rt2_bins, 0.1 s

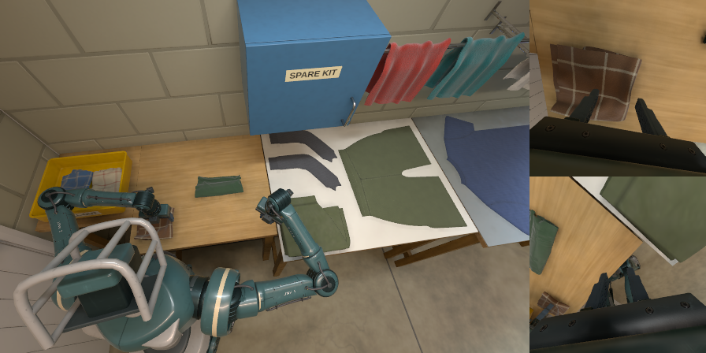R 365 -307 159, 2 17 -99, -37 -91 -16, 33. L 327 151 53, 0 1 -100, 22 -98 -1, 65. Base. Camera 42 -324 1080, 49 5 -87, 14 -99 2

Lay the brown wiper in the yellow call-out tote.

0 128 128 128 128 128 128 178 128 128 121 128 128 130 104 128 128 128
